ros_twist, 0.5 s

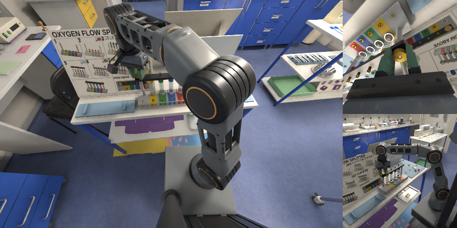R 409 303 164, 0 0 -100, 30 95 0, 26. Base. Camera 8 166 495, 52 -1 -86, -1 -100 0

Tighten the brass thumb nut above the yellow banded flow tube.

twist: {linear: {x: 0.000, y: 0.000, z: 0.000}, angular: {x: 0.00, y: 0.00, z: -2.18}}
gripper: {position: 0.000}
cmd_vel: {linear: {x: 0.000, y: 0.000}, angular: {z: 0.000}}
